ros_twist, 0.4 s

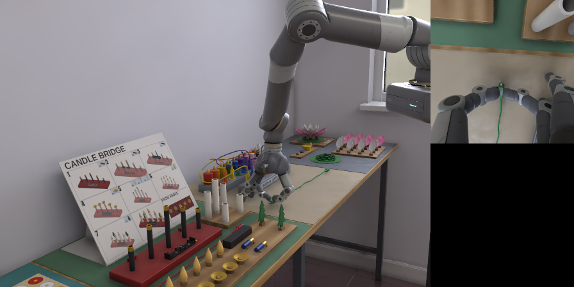R 481 -215 23, 4 1 -100, 77 -63 3, 4, tips 0 -17 159, 30 95 176, 0 11 159, -30 94 176. Base. Camera 798 1182 570, -9 -97 -23, -99 10 -4

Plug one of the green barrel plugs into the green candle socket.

twist: {linear: {x: 0.009, y: 0.009, z: -0.024}, angular: {x: -0.05, y: 0.05, z: -0.02}}
gripper: {position: 0.000}
thumb: {thumb_x: 0.000, thumb_y: 0.000, thumb_z: 0.000}
index: {index_x: 0.000, index_y: 0.000, index_z: 0.000}
middle: {middle_x: 0.000, middle_y: 0.000, middle_z: 0.000}
ring: {ring_x: 0.000, ring_y: 0.000, ring_z: 0.000}
cmd_vel: {linear: {x: 0.000, y: 0.000}, angular: {z: 0.000}}
